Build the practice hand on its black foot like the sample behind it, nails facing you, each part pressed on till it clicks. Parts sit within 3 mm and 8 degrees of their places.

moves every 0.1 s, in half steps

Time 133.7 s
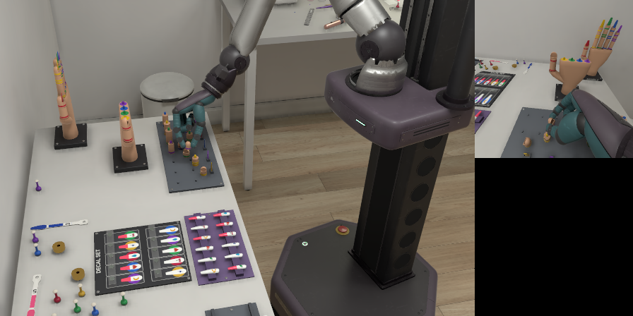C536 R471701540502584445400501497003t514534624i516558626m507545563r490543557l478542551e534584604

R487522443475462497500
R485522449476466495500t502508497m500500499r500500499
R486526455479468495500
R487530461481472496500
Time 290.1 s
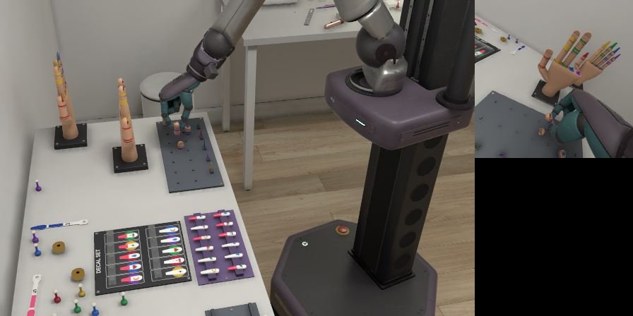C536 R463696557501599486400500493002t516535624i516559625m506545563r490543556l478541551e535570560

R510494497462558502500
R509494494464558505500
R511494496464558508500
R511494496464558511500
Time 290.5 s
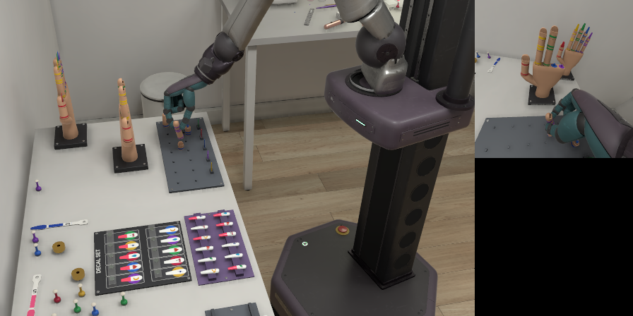C536 R464695555490593465404500528002t516535625i516559625m506545563r490543556l478541551e535570556

R511494496465558517500
R512494494469558519500e496514435
R512498494469558522500e493520428
R510502493471558523500e488526429
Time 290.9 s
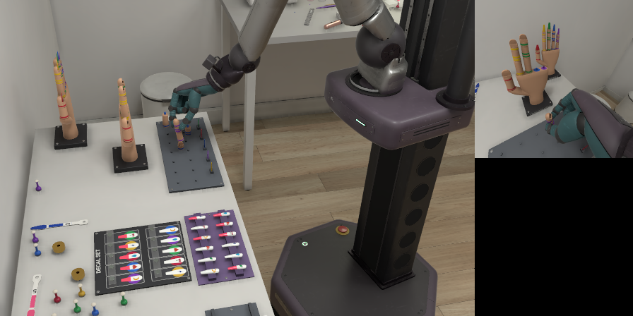C536 R465694553467583454419500559002t516535625i516559625m506545563r490543556l478541551e535572546

R510518493476552522500
R509532494483542520500
R508540499491526513500
R504538501
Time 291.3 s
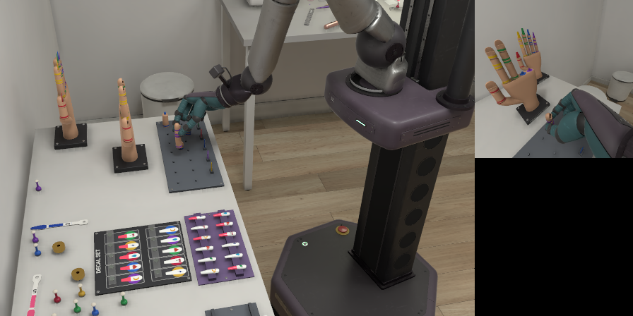C536 R465698552446572457437500578002t516535625i516559625m506545563r490543556l478541551e530579536

R503526502498504503500
hold
hold
hold
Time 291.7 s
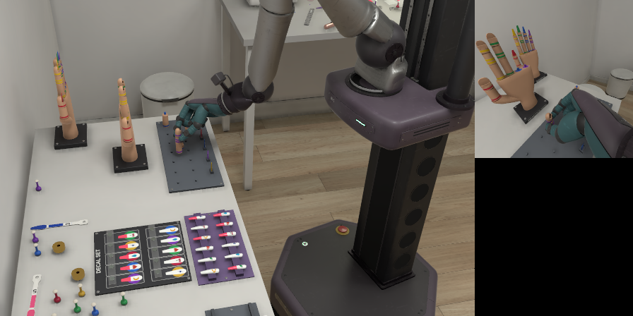C536 R466701552444571457439500579002t516535625i516559625m506545563r490543556l478541551e526583534

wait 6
R499500502
hold
hold
hold
hold
R502498501
hold
hold
R502502501
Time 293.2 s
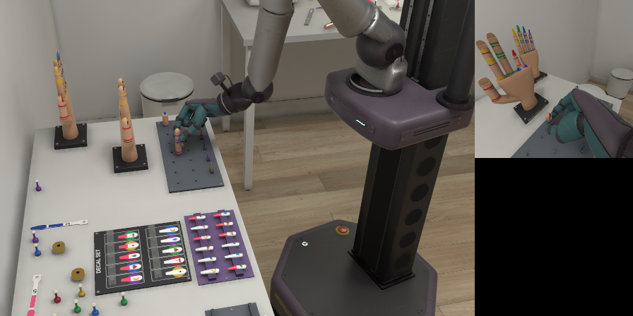C536 R465701552444571457439500579002t516535625i516559625m506545563r490543556l478541551e526583534

R502506501
R502508501
R500510503
R500508503
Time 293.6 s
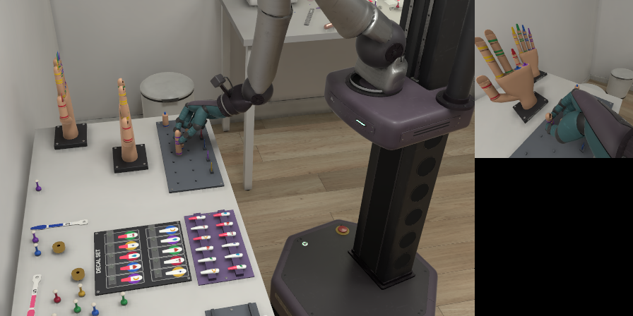C536 R465703552444571457439500579002t516535625i516559625m506545563r490543556l478541551e525584534

R502508501
R502506501
R502504501
hold
